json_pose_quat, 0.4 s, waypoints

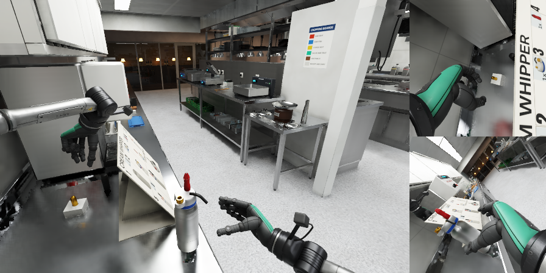R 513 106 127, -18 98 -3, 98 18 1, 96, tips 15 -11 124, 21 104 125, 4 105 126, -13 104 121, -28 103 103. L 505 550 234, -22 6 -97, -21 -98 -2, 36, tips 15 -21 124, 24 -73 125, 6 -72 125, -10 -40 66, -22 -39 60. Base. Camera 108 28 534, 88 28 -39, 29 -96 -1
{"right": {"position": [0.513, 0.106, 0.127], "rotation": [0.532, -0.458, -0.554, -0.448], "gripper": 0.096, "thumb": [0.015, -0.011, 0.124], "index": [0.021, 0.104, 0.125], "middle": [0.004, 0.105, 0.126], "ring": [-0.013, 0.104, 0.121], "little": [-0.028, 0.103, 0.103]}, "left": {"position": [0.505, 0.550, 0.234], "rotation": [0.020, -0.988, 0.105, 0.115], "gripper": 0.036, "thumb": [0.015, -0.021, 0.124], "index": [0.024, -0.073, 0.125], "middle": [0.006, -0.072, 0.125], "ring": [-0.010, -0.040, 0.066], "little": [-0.022, -0.039, 0.060]}, "base": [0.000, 0.000, 0.000]}

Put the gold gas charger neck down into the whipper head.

{"right": {"position": [0.515, 0.134, 0.126], "rotation": [0.551, -0.437, -0.570, -0.425], "middle": [0.004, 0.104, 0.126], "little": [-0.028, 0.104, 0.103]}, "left": {"position": [0.492, 0.648, 0.119], "rotation": [-0.005, -0.995, -0.051, -0.080]}}
